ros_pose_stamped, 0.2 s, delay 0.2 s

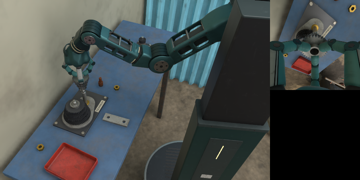R 23 564 180, 0 0 -100, -21 -98 0, 21, tips 0 -20 136, 16 9 136, -16 9 136. Base. Camera -676 301 897, 68 4 -74, 9 -100 3
pose: {position: {x: 0.0229, y: 0.5637, z: 0.1797}, orientation: {x: 0.995, y: -0.104, z: 0.000, w: 0.001}}
gripper: {position: 0.0209}
thumb: {thumb_x: 0.0000, thumb_y: -0.0198, thumb_z: 0.1356}
index: {index_x: 0.0157, index_y: 0.0091, index_z: 0.1360}
middle: {middle_x: -0.0159, middle_y: 0.0092, middle_z: 0.1361}
base: {forward: 0.0000, left: 0.0000, turn_left: 0.000}

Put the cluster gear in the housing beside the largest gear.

pose: {position: {x: 0.0225, y: 0.5632, z: 0.1792}, orientation: {x: 0.997, y: -0.075, z: -0.002, w: 0.000}}
gripper: {position: 0.0065}
thumb: {thumb_x: 0.0000, thumb_y: -0.0080, thumb_z: 0.1274}
index: {index_x: -0.0011, index_y: -0.0008, index_z: 0.1229}
middle: {middle_x: 0.0010, middle_y: -0.0008, middle_z: 0.1229}
